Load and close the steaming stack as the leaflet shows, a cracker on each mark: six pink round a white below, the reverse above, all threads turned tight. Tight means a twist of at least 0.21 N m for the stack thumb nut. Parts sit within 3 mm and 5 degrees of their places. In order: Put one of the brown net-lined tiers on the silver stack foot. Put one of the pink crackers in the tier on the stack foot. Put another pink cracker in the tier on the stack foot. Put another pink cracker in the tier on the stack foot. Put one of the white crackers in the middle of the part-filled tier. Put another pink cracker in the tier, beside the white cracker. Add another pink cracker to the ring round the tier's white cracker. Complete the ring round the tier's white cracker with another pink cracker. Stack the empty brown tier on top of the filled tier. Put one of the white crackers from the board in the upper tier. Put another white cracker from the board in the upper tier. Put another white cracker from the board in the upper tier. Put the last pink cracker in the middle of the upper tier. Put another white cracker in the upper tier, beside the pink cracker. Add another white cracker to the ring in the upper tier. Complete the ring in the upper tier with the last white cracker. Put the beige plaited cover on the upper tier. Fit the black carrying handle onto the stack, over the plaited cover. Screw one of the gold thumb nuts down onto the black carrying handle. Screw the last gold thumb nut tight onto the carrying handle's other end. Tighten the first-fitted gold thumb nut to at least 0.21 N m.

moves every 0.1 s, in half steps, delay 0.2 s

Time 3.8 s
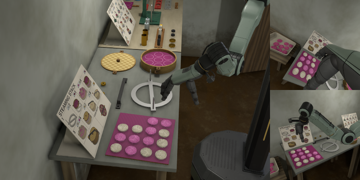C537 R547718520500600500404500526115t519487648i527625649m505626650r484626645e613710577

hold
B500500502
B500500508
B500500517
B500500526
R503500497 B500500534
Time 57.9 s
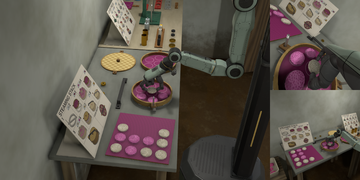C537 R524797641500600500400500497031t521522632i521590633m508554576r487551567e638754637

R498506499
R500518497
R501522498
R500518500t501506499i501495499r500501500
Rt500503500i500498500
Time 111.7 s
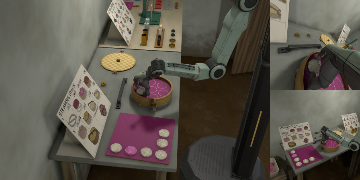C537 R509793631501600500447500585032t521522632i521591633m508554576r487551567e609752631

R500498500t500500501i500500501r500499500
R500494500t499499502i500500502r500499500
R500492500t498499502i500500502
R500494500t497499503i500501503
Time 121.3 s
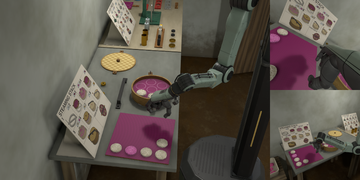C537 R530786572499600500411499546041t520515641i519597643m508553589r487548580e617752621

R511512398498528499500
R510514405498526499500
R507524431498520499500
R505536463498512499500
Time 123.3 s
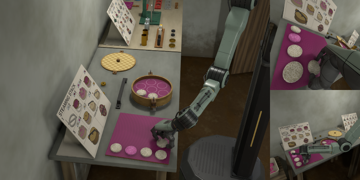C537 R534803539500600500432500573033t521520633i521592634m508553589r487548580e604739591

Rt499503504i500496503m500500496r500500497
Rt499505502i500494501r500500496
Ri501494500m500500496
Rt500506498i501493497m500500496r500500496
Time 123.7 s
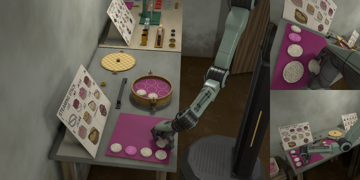C537 R533803538499600500432500573032t521521633i521591634m508553587r487548578e604739591

Rm500500496
R502504504i501494498m500500496r500500497
R502484510501496498500m500500496r500501497
R502464520500488500500
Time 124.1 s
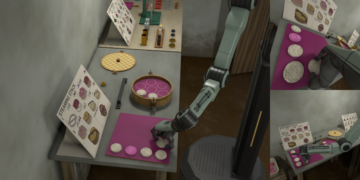C537 R533803538500600499432500573031t521522632i521591633m508553582r487548574e604739591

R502456535500478500500m500500497r500501497
R502458551502472501500
R503460559502468501500m500501498r500501498
R505458563500462500500
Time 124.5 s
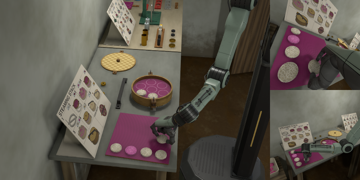C537 R534797543500600500426501567031t521521632i521591633m508553578r487549570e607743598

R504456568500460500500m500501499r500502499
R505458573500458500500
R505460579500454500500
R505462582502452501500
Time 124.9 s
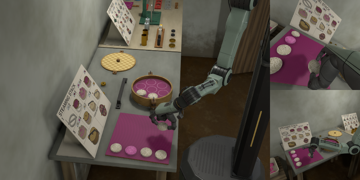C537 R535788556500600500410500544032t521521632i521591633m508554576r487551568e615750614

R505468582502454501500
R504474581500454500500
R504478581500452500500
R505484579500454500500
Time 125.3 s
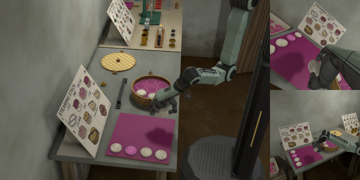C537 R536780574500600500401500510032t521521632i521591633m508554576r487552568e625754630

R506490575500458500500
R504494571502460501500
R502498567502460501500
R502502567500462500500
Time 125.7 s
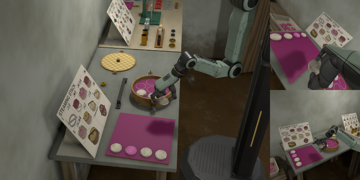C537 R537776591501600500403500475032t521521632i521591633m508554576r487552568e635755639

R504504568500462500500
R504508568502460501500
R506514569503458500500
R505518573501458498500
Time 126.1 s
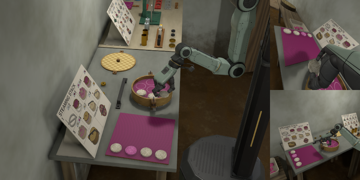C537 R538776608500600499417499444032t521521632i521591633m508554576r487552568e639754638

R504524578501456498500
R502530579501454498500
R502540564501462498500
R502550538503478497500
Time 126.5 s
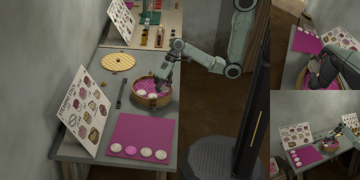C537 R540781624499600499440499420032t521521632i521591633m508554576r487552568e632755638

R503542515504490498500
hold
hold
R500500500
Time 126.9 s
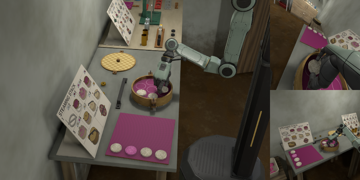C537 R540790632500600500453499412032t521521632i521591633m508554576r487552568e630755638

hold
R500508500
R500518500
R498520499
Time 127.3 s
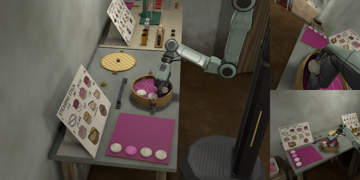C537 R540790632500600500453500412032t521521632i521591633m508554576r487552568e630755638

R498516499
R500508500t500503500i500497500
Rt500500501i500500501
R500496500t500499501i500500501
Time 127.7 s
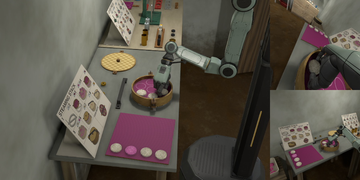C537 R540793631500600500453500412032t521521632i521591633m508554576r487552568e631755638

R500492500t499499502i500501502
R500492500t499499502i500501502
Rt499499504i499502504
Rt500499502m500499506r500498505
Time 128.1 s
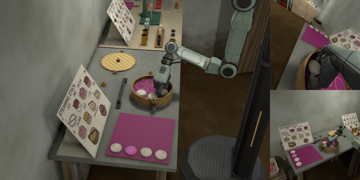C537 R540793631500600500453500412035t520520634i521592635m508554576r487552568e631755638

Rt500499502m500498509r500499506
Rt501500499i500500499m500498509r500499506
R498484499t500497504i499503504m500500506r500499505
R498460496r500498504
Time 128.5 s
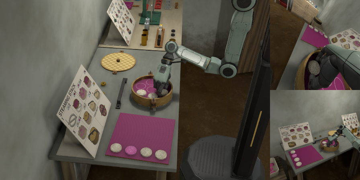C537 R540792631500600500453500412036t520518637i520594639m508552583r487550573e631755638

R491440477500504500500m500501502r500499504
R480432452498508499500m500500502
R469442428498512499500m500500502
R463458413500516500500r500500501
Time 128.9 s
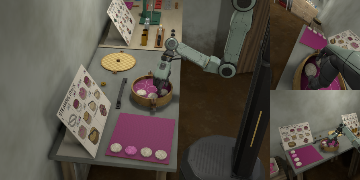C537 R538783628500600500451500413041t520515641i519597642m508553588r487548578e627754639

R459470405500518500500
R459478402497516500500
R459484402497516500500
R458488403499518502500
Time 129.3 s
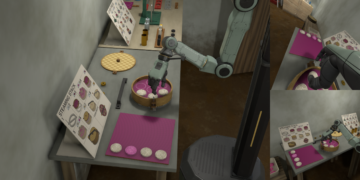C537 R530774609501600501441501419040t520516641i519597642m508553589r487549580e620754637

R456494402499518502500
R457502401499518502500
R457508401497518503500
R457514401497518503500
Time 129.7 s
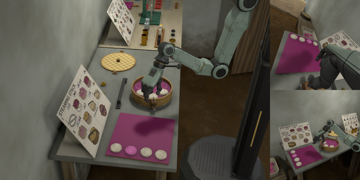C537 R521772587501600501431502428040t520515641i519597642m508553589r487549580e610752631

R458520403499516502500
R459524405499516502500
R459530405497518503500
R459536405499518504500
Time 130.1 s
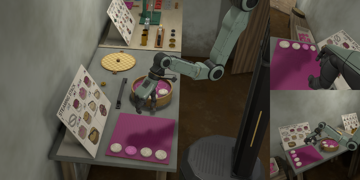C537 R511775565501600501422501437040t520515641i519597642m508553589r487549580e602748622

R461540409500516503500
R461544412499516502500
R463548416499514502500
R465548423497514503500
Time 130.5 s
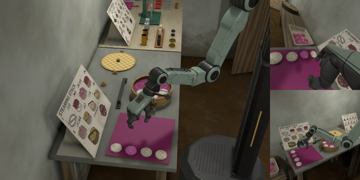C537 R503783545501600501415501448040t520515641i519597642m508553589r487549580e593743610

R471544435499512504500
R480540452500508503500
R487532471499506502500
hold
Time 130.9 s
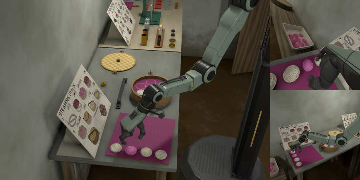C537 R495792528501600501410501456040t520515641i519597642m508553589r487549580e586735599

R497506500
R500502503
hold
R499506502
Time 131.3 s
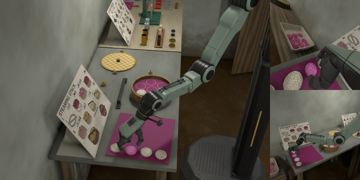C537 R494796526501600500409501458040t520515641i519597642m508553589r487549580e585734598

R499516502
R499524502
R500526503
R500522503t501502495i501497495
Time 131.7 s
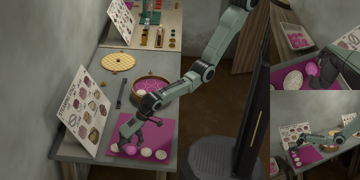C537 R494797526500600500409500458040t520515641i519597642m508553589r487549580e585734598

R502518501t501505492i502495492
R500514500t501505492i501496492
R500514500t501505492i501496493
R500512500t501503497i500500499
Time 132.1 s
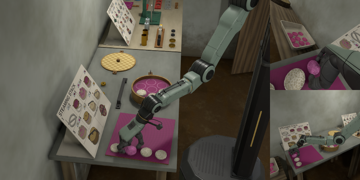C537 R494802526500600500409500458036t520518637i520593637m508553589r487549580e585734598

Rt500501502i500498501r500500499
Rt499503503i500496502m500500496r500500497
Rt499505502i500494501r500500496
Ri501494500m500500496
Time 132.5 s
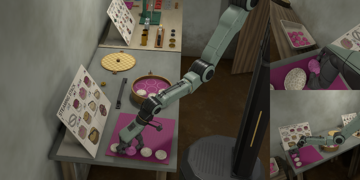C537 R494803526500600500409500458032t521521632i521592633m508553589r487549579e585733598

Rt500506498i501493497m500500496r500500497
Rm500500496r500500497
R502500504
R502474507i501494499m500500496r500501497
